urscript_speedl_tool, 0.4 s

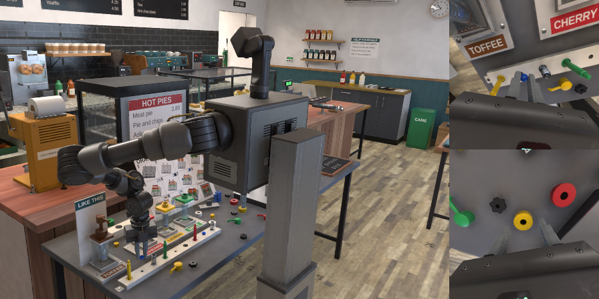R 121 809 1746, 0 100 0, -6 0 100, 58. L -278 780 1204, 0 100 0, 91 0 41, 15. Base. Camera 856, 1 29 96, 100 -3 0

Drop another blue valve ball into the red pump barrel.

speedl(in_tool([0.000, 0.000, 0.000, 0.00, 0.00, 0.00]), a=5) # right
rq_move(122) # right
speedl(in_tool([0.160, 0.045, -0.158, 0.00, 0.00, 0.00]), a=5) # left
rq_move(227) # left
set_base([0.000, 0.000, 0.000])
